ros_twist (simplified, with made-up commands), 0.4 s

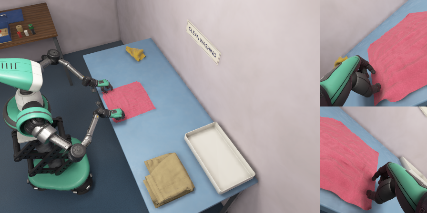R 581 -149 822, 26 0 -97, 97 1 26, 17, tips 15 24 124, 15 69 125, 6 44 74, -10 40 66, -22 40 59. L 581 156 821, 26 0 -97, -97 -1 -26, 17, tips 15 -24 124, 15 -70 125, 6 -43 74, -10 -40 66, -21 -39 60. Base. Camera 359 -1272 2320, 28 57 -77, 91 -42 2

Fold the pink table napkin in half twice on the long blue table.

right_twist: {linear: {x: -0.023, y: -0.001, z: -0.005}, angular: {x: 0.00, y: 0.00, z: 0.00}}
right_gripper: {position: 0.018}
right_thumb: {thumb_x: 0.000, thumb_y: 0.000, thumb_z: 0.000}
right_index: {index_x: 0.000, index_y: 0.000, index_z: 0.000}
right_middle: {middle_x: 0.000, middle_y: 0.000, middle_z: 0.000}
right_ring: {ring_x: 0.000, ring_y: 0.000, ring_z: 0.000}
right_little: {little_x: 0.000, little_y: 0.000, little_z: 0.000}
left_twist: {linear: {x: -0.024, y: 0.000, z: -0.005}, angular: {x: 0.00, y: 0.00, z: 0.00}}
left_gripper: {position: 0.017}
left_thumb: {thumb_x: 0.000, thumb_y: 0.000, thumb_z: 0.000}
left_index: {index_x: 0.000, index_y: 0.000, index_z: 0.000}
left_middle: {middle_x: 0.000, middle_y: 0.000, middle_z: 0.000}
left_ring: {ring_x: 0.000, ring_y: 0.000, ring_z: 0.000}
left_little: {little_x: 0.000, little_y: 0.000, little_z: 0.000}
cmd_vel: {linear: {x: 0.000, y: 0.000}, angular: {z: 0.000}}
